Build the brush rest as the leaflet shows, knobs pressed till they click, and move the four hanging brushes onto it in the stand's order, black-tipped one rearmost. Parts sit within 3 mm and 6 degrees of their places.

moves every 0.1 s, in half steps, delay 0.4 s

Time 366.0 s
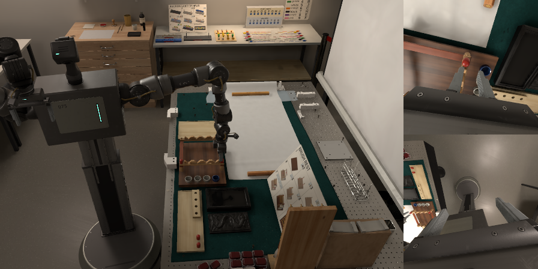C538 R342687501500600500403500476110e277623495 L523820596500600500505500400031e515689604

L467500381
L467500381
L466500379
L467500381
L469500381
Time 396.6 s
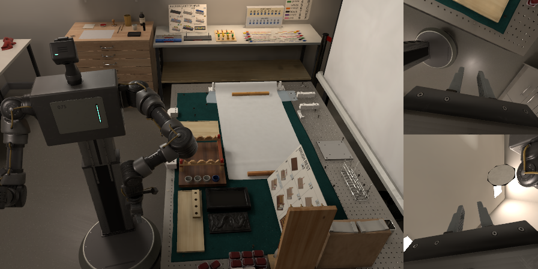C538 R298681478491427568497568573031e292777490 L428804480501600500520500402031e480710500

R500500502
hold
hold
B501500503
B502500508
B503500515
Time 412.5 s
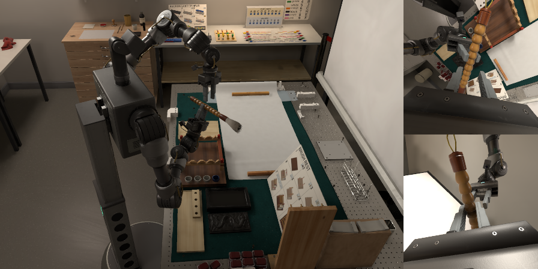C538 R501723590536412532435452441023e461795504 L506715587498599483571513570037e459643641

hold
hold
hold
L499516496504504503500
L498532491507508507500
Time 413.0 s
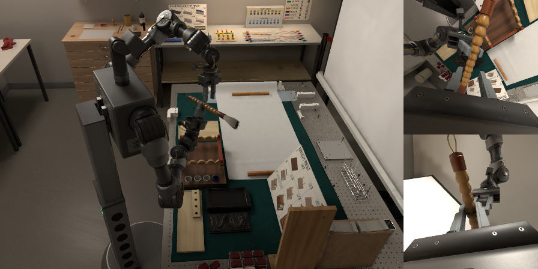C538 R500723593534413536435450442023e463794503 L506715587498599483571513570037e459643641

L497550487507508507500
L499554487505506505500
L498548491
L496538497
L496520499
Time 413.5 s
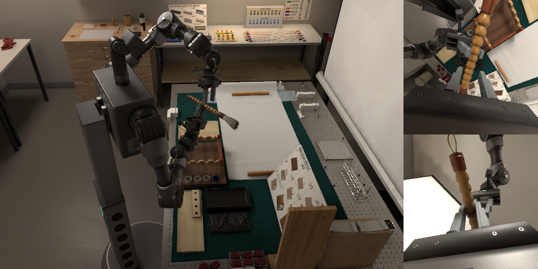C538 R499723593534413536435450442023e463794503 L506719586495599486572514568037e460644639

hold
L498500500
hold
hold
L500500500500500500463
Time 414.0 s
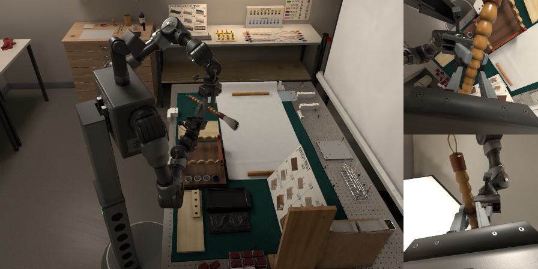C538 R500723593534413536435450442023e463794503 L505728584493599487573514567037e465649637

hold
hold
hold
hold
hold
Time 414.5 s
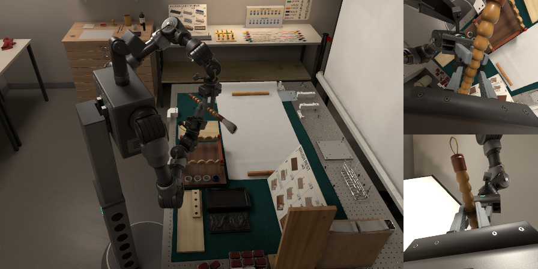C538 R500723593534413536435450442023e463794503 L505728584493599487573514567037e465649637

hold
hold
R498500500500500498510
hold
hold
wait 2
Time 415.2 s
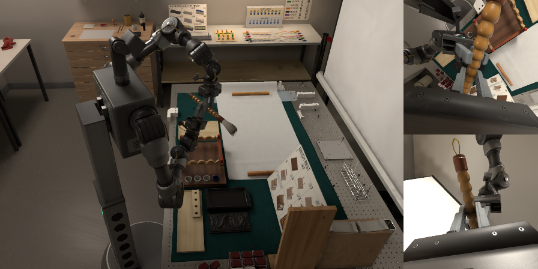C538 R500723593534413536435450442023e463794503 L505728584493599487574514566024e465649637

L500498500
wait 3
R494520491500500500496
R488542479
R494556458504502503500
R511554439509504504500 L500500502
R537544420517508506500 L501508513
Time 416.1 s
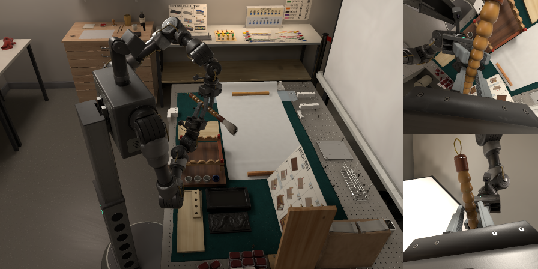C538 R500723593533413536435451442033e463794503 L505728584493599487573514567024e465649637

R558532408521508506500 L504518529500502500500
R571522404523510509500 L506528548500504500500
R577516404523510509500 L509538563500504500500e498512540
R579512404525510509500 L508544571500504498500e499516547
R579512404525510509500 L505548573502506498500
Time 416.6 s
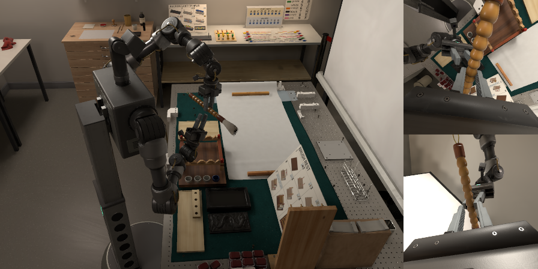C538 R501734581536412531435453441029e456794495 L505728585493599488573513567024e465650638

R577514402526512512500 L502552568502508498500
R578520400528512512500e488506536 L499556565502508498500
R580524398534514513500 L495562562500510498500
R580528400536514514500 L492564560500512498500
R577530404538514514500 L489568555500512498500
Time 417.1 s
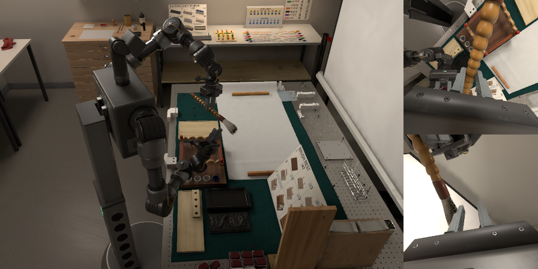C538 R519739558544411511433460438029e450795494 L507738599493599488576513564024e465654648

R575532405538514514500 L484570550503514496500
R572536407538516516500 L481574541503514496500e501534533
R570538408538516516500 L478576536503516496500e502536529
R567538412540516516500 L475576532502516498500e503538527
R564538415540516514500 L472576527502518498500e503542525
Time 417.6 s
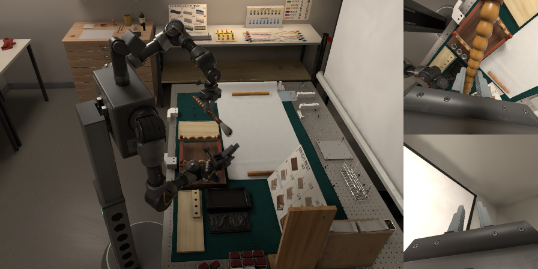C538 R538745534552416484430469436029e448796505 L506753614493599490581511557024e465662659

R562540419540516514500 L469576522501518496500e503544523
R561542423538514516500 L468576518501518496500e504544519
R559542422538514516500 L465576513503518496500
R559544422540514516500 L463578511503520496500
R556544426540514514500 L464576505503520496500
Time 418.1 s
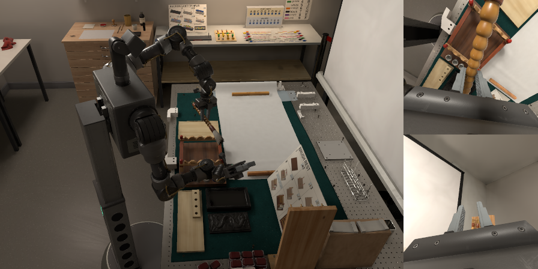C538 R554753513556432453425481437029e455795521 L501771623494600493589509546024e466671666

R556544428540516514500 L461578502503520496500
R555544432538516514500 L459578500503520496500
R555544432538514514500 L460576498501520496500e501572515
R553544433538514514500 L460572496501518496500e500574512
R551544433538514514500e549476510 L458570493503518496500e498580512
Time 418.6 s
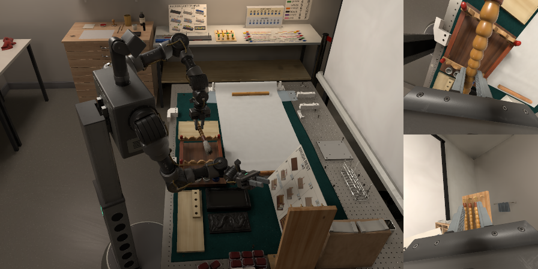C538 R568764494556456429419490442029e467791530 L492790626496600495595505531024e467683670

R547544438538514516500e577462504 L461566492503518496500e497578505
R545542442536514514500 L465560491502516498500e495570505
R538530453529512510500 L473546492500512498500e499544496
R526528464523508509500 L479536494500510498500e499532496
R514514482 L489516496
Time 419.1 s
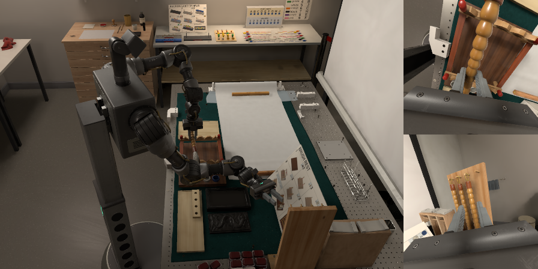C538 R581774477549486414413497451029e485785535 L483809625499600497599502515024e468700672

hold
L498500500
hold
hold
hold
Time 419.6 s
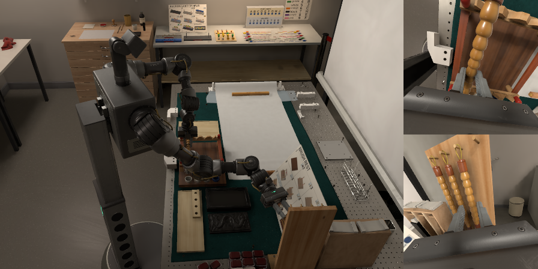C538 R589782467542508410409500458029e499777534 L477819624500600499600500505024e468711672

hold
hold
hold
hold
R508502479 L498516500486500499500
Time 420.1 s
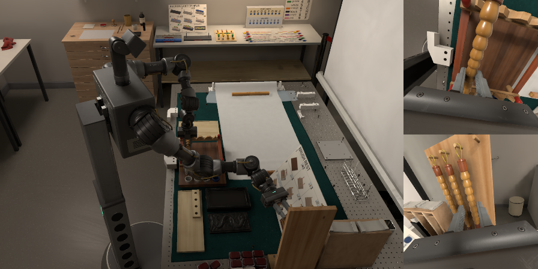C538 R589782467542509410409500458029e499777534 L477820624500600499600500505024e468712672

R519504459 L498530498474498499500
R523504448 L500536502476498499500
R522504453 L500532502486498499500e469542532
R519504455 L500528500494500499500e481538514
R517504459 L500522498e484534509
R512502474 L500512498
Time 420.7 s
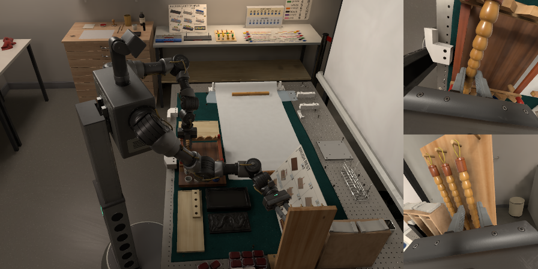C538 R591782462542508410409500458029e500776532 L476823623500599488600501506024e464715676

hold
hold
hold
hold
R500500500500500500471 L500500500500500500511
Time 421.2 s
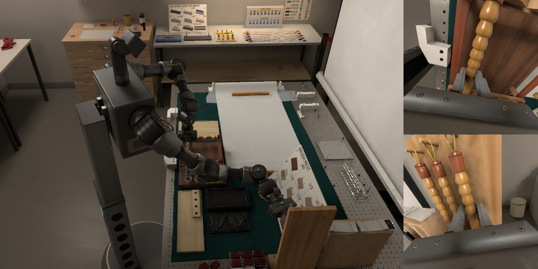C538 R595783453542508410409500458029e505774525 L477829623501599484600500506024e459723681

hold
hold
hold
hold
hold
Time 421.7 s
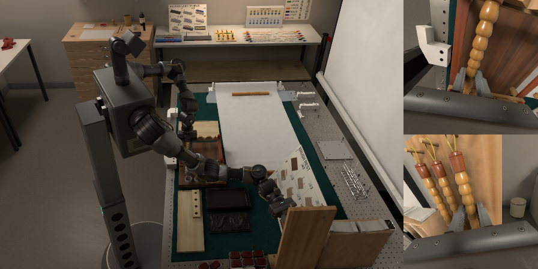C538 R595783453542508410409500458029e505774525 L477829623501599484600500506029e459723681

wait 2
R500494512 L500474500
R499486526 L500446498
R495478542 L506414493500496502500
R492468547 L511400486500490502500
R488444549 L519390477500486502500e521414488
R484420548 L523390470499484504500
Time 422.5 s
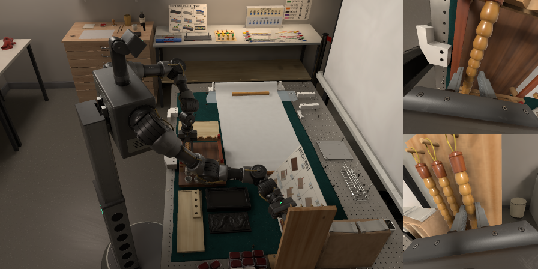C538 R595783454542509410409500458021e505774526 L477828623501599484600500506035e459722681

R478404549498500498500 L525390466499482506500
R471400553493498496500 L526390464501482506500
R460408565485496495500 L525390466501480504500
R448422575477492491500 L526390464499480504500
R440442584470490488500 L526390464499480504500e504416472
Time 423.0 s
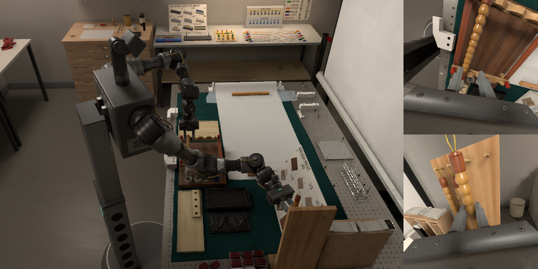C538 R593772465542509410409500458021e503774533 L480804620501599484599501514035e462704681

R435458587466488487500 L527392467499480504500e501414467
R433468588462486486500 L528392465499480504500
R430470590462486486500 L528390465499480504500
R430472592460486486500 L526390464499482504500
R432472592462486484500 L528390465499482504500
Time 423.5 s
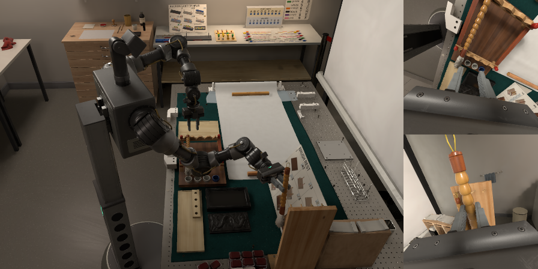C538 R583752481547495412412498453021e494778541 L486777611500599484595505530035e465685675

R432474594462484484500 L528392465499480506500
R432472594462484486500 L528390463499480506500
R432474592462486486500 L528392463499480504500e488432449
R430474594460486484500 L531392459501478504500e488432440
R429474596460484484500 L534398456501476504500e484428429
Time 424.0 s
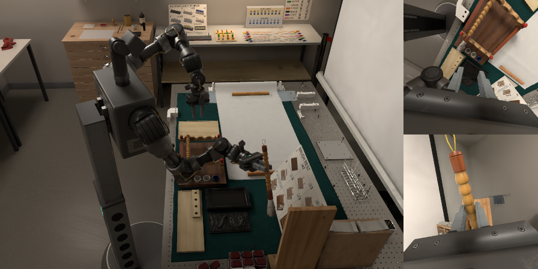C538 R567745503554465424417492445021e472788540 L493751603500599483589508545035e463667667

R429474596462484486500 L536408454499476504500e483434423
R429474596462484486500 L536432456499480504500e488452428
R429476596462484484500 L530460463499484504500
R431476598460484484500e489508434 L519484479500490502500
R430478600460484484500e499506434
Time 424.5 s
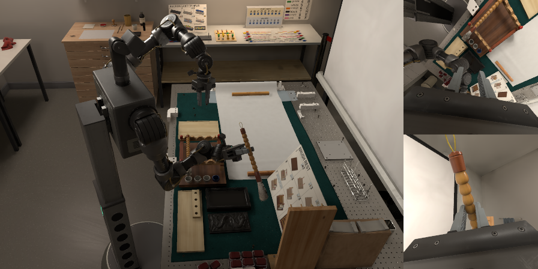C538 R550738526557438446423483438021e455793532 L500725594498599483579512561035e461650653

R428478602460484486500e507504436 L502500500
R426480601462484486500e513504439
R426480599462484484500
R427480597462484484500 L498500500
R427480597460484484500
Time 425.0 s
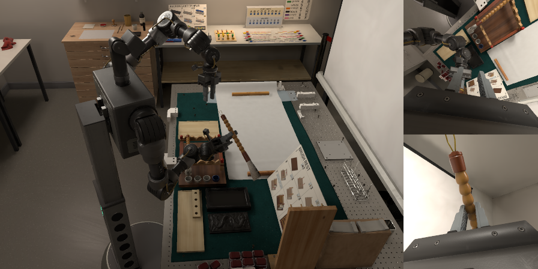C538 R533732548554420474429472436021e449795519 L506715586498598483571514569035e460644642

R426482599460484486500
R427484597462484486500
R430486592464484486500
R441490576470488488500
R457492559476490489500
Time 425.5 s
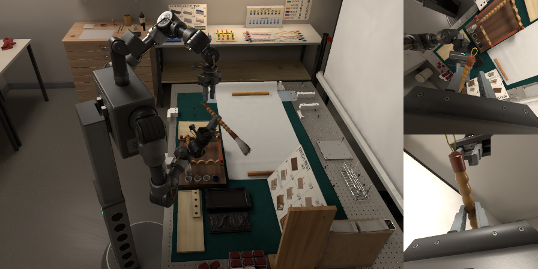C538 R515727572546411506433461437021e454796507 L506715586498598483571514569035e460644642

R477496534
R491500514
hold
R500502500498500500500
R500500500
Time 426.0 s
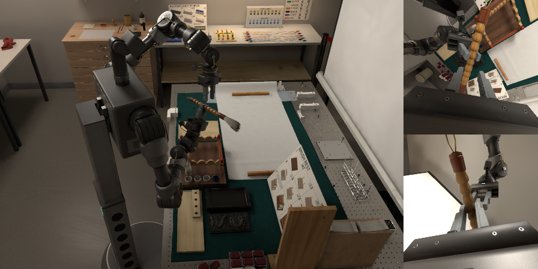C538 R500723591536413533435451442021e461795504 L506715586498598482571514569035e460644642

hold
hold
L499516496504502503500
L498534491505504503500
L498550489505504503500
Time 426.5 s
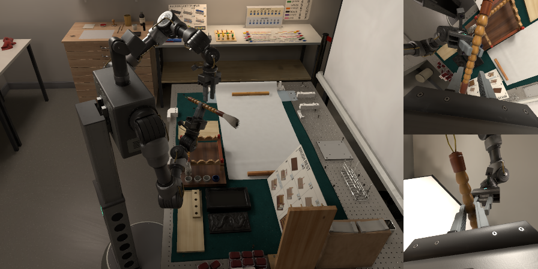C538 R499723593534413536435451443021e463794503 L506715586498598482571514569035e460644642

L498554489504502503500
L498550491
L497538495
L498520500
L498508500
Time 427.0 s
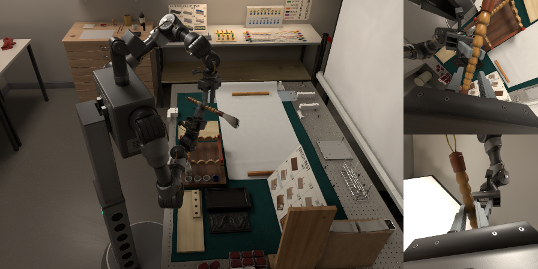C538 R499723593534413536435450443021e463794503 L506721585496599485572513568035e462647640

hold
hold
hold
L500500500500500500466
hold
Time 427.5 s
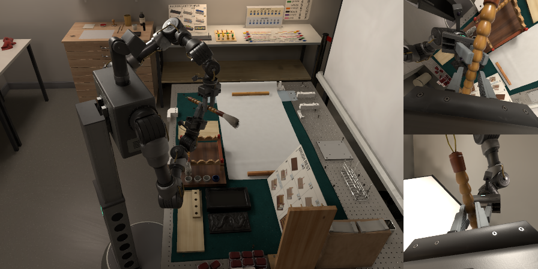C538 R499723593534413536435450443021e463794503 L505728584495599486572513568035e465651640

hold
hold
hold
hold
hold
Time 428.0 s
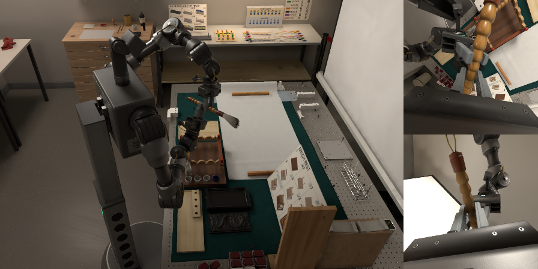C538 R500723593534413536435451443021e463794503 L505728584495599486572513568022e465651640

hold
R498500500500500500510
hold
hold
hold
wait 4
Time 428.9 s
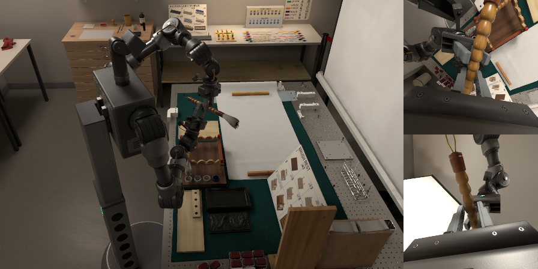C538 R499723593534413536435451443031e462794503 L505728584495599486572513568021e465651640

R491520492500500500496
R488542479
R494556458504500503500
R513552439509502504500 L500500502
R540544423515506505500 L501506513500502500500
R561534411519508506500 L505516527
R576522407521508508500 L507528546500504500500
R582516409522508511500 L510536561
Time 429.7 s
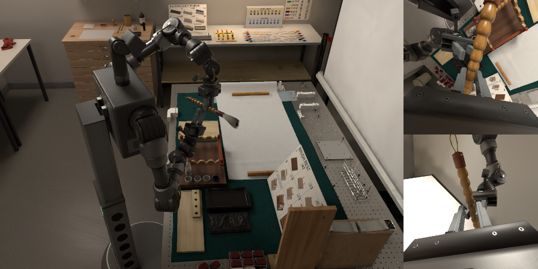C538 R498731587535413535435451442027e459795498 L505728584495599486572513568021e465651640

R584512409524510511500 L508542569500504498500
R583512407525510509500e489502514 L506546569500506498500e497518546
R583512405525510509500 L504550568502508498500
R583516403526510512500 L503554564502508498500
R583522405530512514500 L502558560502510498500
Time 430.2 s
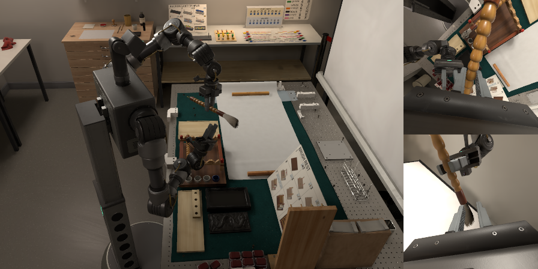C538 R514738566542411519435456438027e453794493 L507734593495599486573513567021e466654646

R583526405534512515500 L500562557502510498500
R583530407534514515500 L497566555502512498500
R583532407536514516500 L494568550502512498500
R581534406538514516500 L491570543502514498500
R578538408540514516500 L488572536503516496500
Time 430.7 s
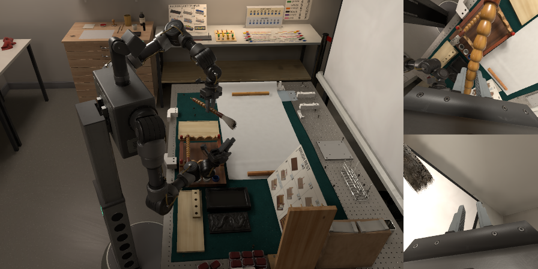C538 R534742543550414496433464435027e450795498 L508747609495599488578511561021e465660657

R576540409540514516500 L487576534503518496500e504538521
R573540413538514516500 L484576529503518496500e505538517
R570540416538514516500 L481578525502518498500e505540515
R570542420539514518500 L482578519503518496500
R568544420539514518500 L479580514503520496500
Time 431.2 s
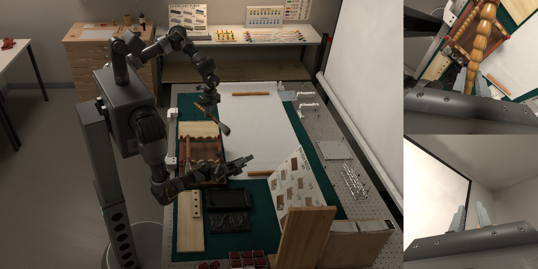C538 R553750521557425467429475434027e454796513 L506764620496599490585509552021e466670664

R565542424540514516500 L478580510503520496500
R564544425540514516500 L476580507503520496500
R564544429540514516500 L477578503503520496500
R562546429538514516500 L476578499503522496500e512546490
R560546429538514516500 L472578498505522497500
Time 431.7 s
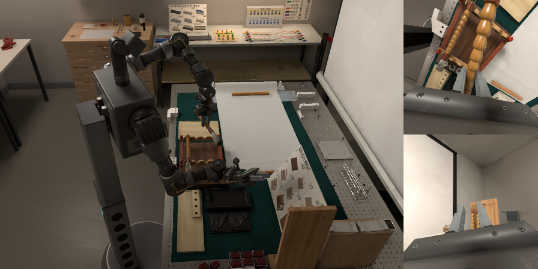C538 R570760500560447440424485437027e465793525 L502784625496600493593506537021e468680668

R559546431538514516500 L473578494505522497500
R557546432540512516500 L473576492503520496500e504572501
R556544436540512516500 L475568491503518496500e500574502
R553542440536512516500 L475560493503516496500e494570507
R542534454530510512500 L481546492503514496500e496558501
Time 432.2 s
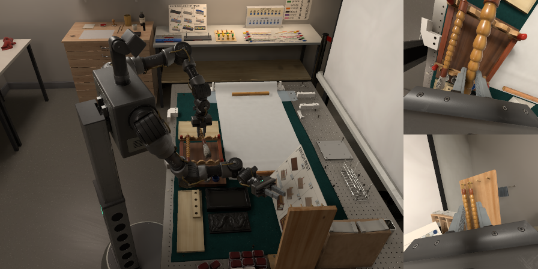C538 R584771483556475421418494443027e481786532 L496803626498600497598503520021e470693667

R530526463523508509500 L487536493500510498500e496542501
R516514481 L493520496500506500500e498520500
R506504493505502503500 Le498510502
L498500500
hold
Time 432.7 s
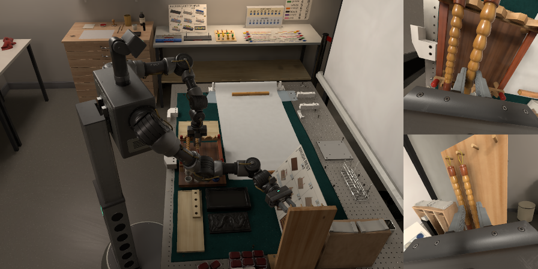C538 R597781469549505413413500451027e500777533 L490818624500600499600500506021e470709667

hold
hold
hold
R507502485 L500514500
R514504472 L500530500
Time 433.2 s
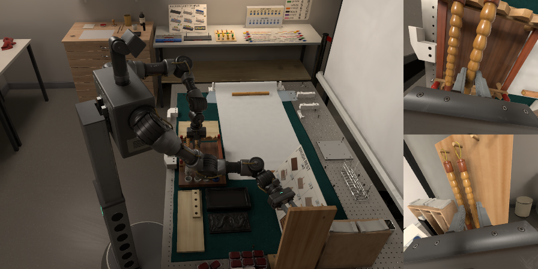C538 R598782467548509413412500452027e503774532 L490820623500600499600500505021e470712667

R519504465 L500538502500498500500e494540499
R521504468 L500534500e489546506
R519504467 L500528500
R517502469 L498522500
R514500470 L498518500
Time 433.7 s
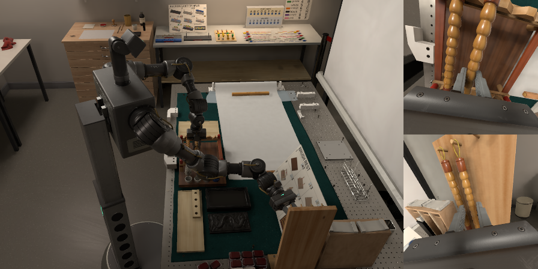C538 R600783464548509413412500452027e505773531 L490824623500600499600500505021e470714667

R512502474 L498514500
R508502483 L500510500
hold
hold
hold
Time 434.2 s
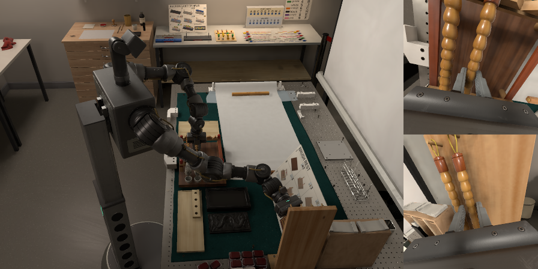C538 R604784456548509413412500452027e510771525 L490830623500600499600500506021e468722667

hold
hold
R500500500500500500473 L500498500500500500510
hold
hold
hold
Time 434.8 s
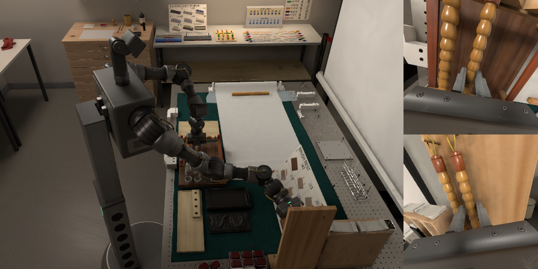C538 R605784455548509413412500452027e511770524 L490831623500600499600500506021e468723667

hold
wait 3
R498492512 L498474500
R497486526 L500446498
R495478542 L504414493498496500500
R492468549 L505398485498490500500e509428506
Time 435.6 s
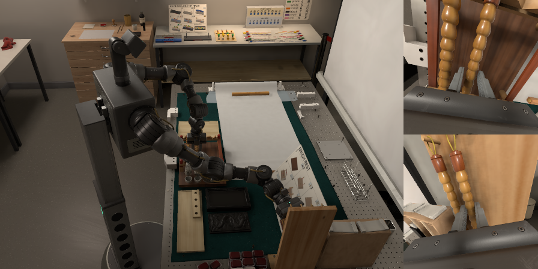C538 R605784455548509413412500452019e511770524 L490831623500600499600500506031e468723667

R488444549 L509390477498486502500e510422500
R482420545 L512390472497484504500e509418494
R476402546496500497500 L515388468495482503500
R467400550493498496500e479508530 L513388466495480503500
R455410562485496495500e462528527 L511390466495480503500
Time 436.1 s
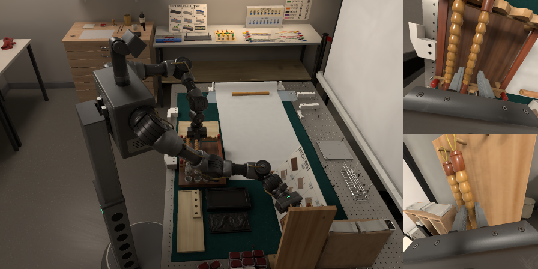C538 R604780462548509413412500452019e509770529 L490816622500600499600500508031e469713669

R444422574477492491500 L513390466495480503500
R434444582470490488500 L515390466495480503500
R427458585466488487500 L515390466495480503500
R425468587464486486500 L515390466495480503500e493414474
R425468589462486486500 L516388464495480503500e488402469
